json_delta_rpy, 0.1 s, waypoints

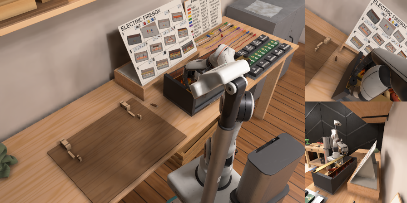R 450 -158 198, 1 4 -100, 99 14 2, 17, tips 17 40 177, 26 94 178, 9 64 99, -14 58 89, -31 57 80. Base. Camera -437 662 1199, 61 -40 -68, -54 -84 0

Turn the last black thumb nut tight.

{"arm": {"position": {"x": 0.1, "y": -0.2, "z": 0.4}, "grip": 0.05, "thumb": {"thumb_x": -17.0, "thumb_y": 9.0, "thumb_z": 0.0}, "index": {"index_x": 16.0, "index_y": -9.0, "index_z": 0.0}, "middle": {"middle_x": 0.0, "middle_y": -0.1, "middle_z": 0.0}, "little": {"little_x": 0.3, "little_y": 0.0, "little_z": 0.1}}, "base": {"forward": 0.1, "left": 0.8, "turn_left": 0.0}}
